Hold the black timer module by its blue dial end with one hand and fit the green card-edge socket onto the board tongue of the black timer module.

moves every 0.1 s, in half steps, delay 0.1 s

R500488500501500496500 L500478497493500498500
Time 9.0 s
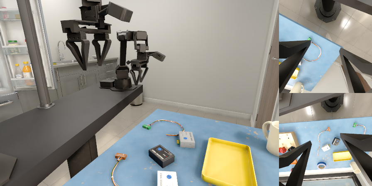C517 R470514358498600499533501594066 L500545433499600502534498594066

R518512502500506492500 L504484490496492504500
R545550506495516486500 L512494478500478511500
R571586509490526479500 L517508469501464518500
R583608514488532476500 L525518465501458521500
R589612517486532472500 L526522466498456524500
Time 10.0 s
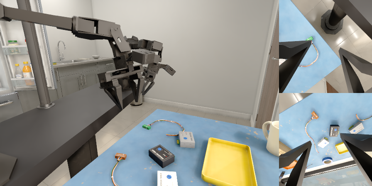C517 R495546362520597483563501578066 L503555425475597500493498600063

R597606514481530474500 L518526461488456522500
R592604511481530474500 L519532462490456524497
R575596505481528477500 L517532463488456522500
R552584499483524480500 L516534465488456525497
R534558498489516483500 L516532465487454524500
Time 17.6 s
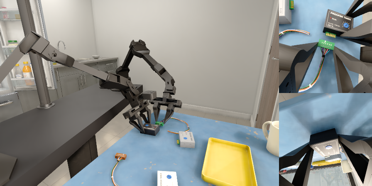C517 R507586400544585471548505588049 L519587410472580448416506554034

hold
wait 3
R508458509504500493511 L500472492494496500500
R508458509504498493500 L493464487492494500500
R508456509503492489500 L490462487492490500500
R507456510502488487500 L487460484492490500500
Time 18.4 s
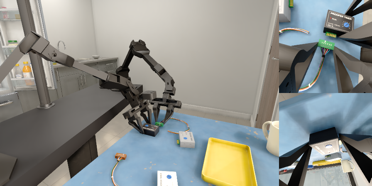C517 R507586400544585471548505588060 L519588411472580447415505553034

R505454511502488487500
L493454484
R505456511504494490500
R507458510506496492460
R508460509506498492460
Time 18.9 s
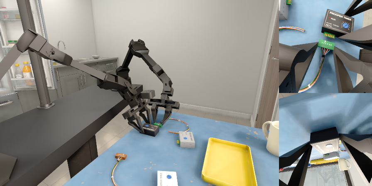C517 R507585400548583472543505590059 L517588410473580446413504550034

R508460509506500492460
R508460509506500492490
R508460509504500493490
R507460510504500493490
hold
R508460511
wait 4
L496452484492494494500
L490454481492490494500
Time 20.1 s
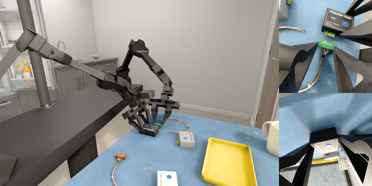C517 R507585399548583472543505590049 L517588410473580446413504550034

L486460474493490493500
R510460513 L485468467493492493500
R508456520509496492500 L485466464492496494500
R510452527 L488462467
R511448528510496490500 L492466474492502497500
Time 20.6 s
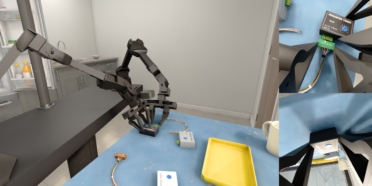C517 R507585400549583472543505590049 L514589408477580445411505545034

R511444528509496489500 L495472480
L495474480
R509444530509494489500 L497474480
R505448534 L506468477492500497500
R501452538509494492500 L516460476490498496500
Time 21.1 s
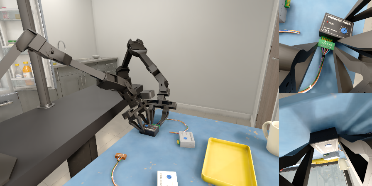C517 R507585400549583472543505590049 L514588408478580445411506545034

R499454540509494492500 L517458475490500496500
R499454542509492492500 L515456475490502496500
R504450544510492490500 L507456473489506497500
R506446547511492489500 L495456472490510498500
R508444548513490487500 L488456470490512498500
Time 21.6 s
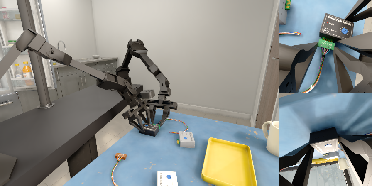C517 R507585399549583472543505590049 L515588407476580445412506547034

R509442550 L481456469
R509442550 L478456469
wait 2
R505446562513488487500 L464454460487508498500
R502446576514484489500 L454450453486512500500
R501436596519480485500 L440446444484520498500
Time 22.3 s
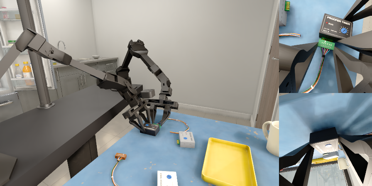C517 R508584400549583473543504590049 L515588407474580446414506550034

R501426613521476482500 L430442437484530498500
R498424619520474480500 L423444435484530498500
L419446437486522500500
L413448439486502500500
L409448441484486501500
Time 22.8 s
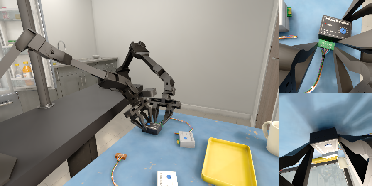C517 R509583400550583474544502590049 L517586406471580448417507556034

L406448441484482501500
L406448443
L409448444487516498500
L409448444489534500500
L409448444489538500500
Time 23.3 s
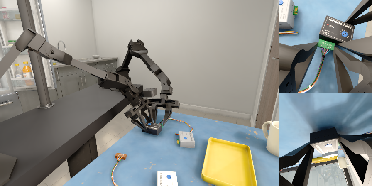C517 R510583399550582474544502590049 L517586405478580444411508546034

L407450442487530501500
L406450443487514501500
L406450443487504501500
L405448442
L403448443487508501500
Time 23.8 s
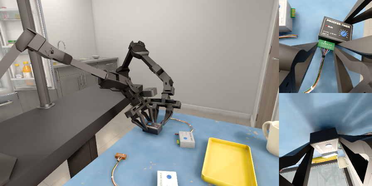C517 R510583399551582474544501590049 L518586405475580445414507551034

hold
R480438617 L406450446
R480452594511478489500 L419456456487512501500
R481466569507484493500 L437464467489508503500
R480476545503490497500 L449472477491506503500
R481484521499494499500 L466476485493504501500
R483490503496498501500 L480480494496502501500
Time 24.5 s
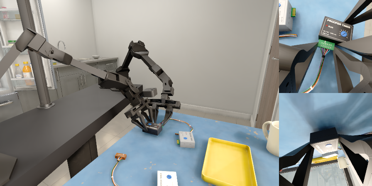C517 R510583399550583474544502590049 L517587405475579444413507549034

R487494487496502501500 L497480500497500500500
R495492483496504501500 L506476500
R500488483
R504482490500504497500 L509466494493498498500
R509476497503502497500 L504462490
